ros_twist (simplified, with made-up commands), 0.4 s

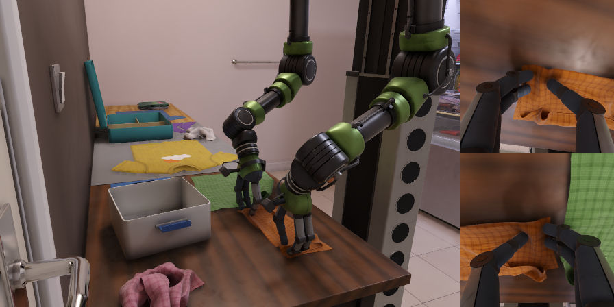R 302 -8 18, 0 0 -100, 11 -99 0, 21, tips 0 -22 146, 12 16 146, -12 17 146. L 282 200 18, 0 0 -100, 17 -99 0, 20, tips 0 22 145, 12 -14 146, -12 -16 146. Base. Camera 627 792 425, -31 -91 -28, -95 32 1

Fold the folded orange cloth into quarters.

right_twist: {linear: {x: 0.000, y: 0.000, z: 0.000}, angular: {x: 0.00, y: 0.00, z: 0.00}}
right_gripper: {position: 0.017}
right_thumb: {thumb_x: 0.000, thumb_y: -0.003, thumb_z: 0.004}
right_index: {index_x: 0.000, index_y: -0.007, index_z: 0.001}
right_middle: {middle_x: 0.000, middle_y: -0.011, middle_z: 0.002}
left_twist: {linear: {x: 0.000, y: 0.000, z: 0.000}, angular: {x: 0.00, y: 0.00, z: 0.00}}
left_gripper: {position: 0.014}
left_thumb: {thumb_x: 0.000, thumb_y: 0.003, thumb_z: 0.003}
left_index: {index_x: 0.000, index_y: 0.013, index_z: 0.001}
left_middle: {middle_x: 0.000, middle_y: 0.010, middle_z: 0.000}
cmd_vel: {linear: {x: 0.000, y: 0.000}, angular: {z: 0.000}}
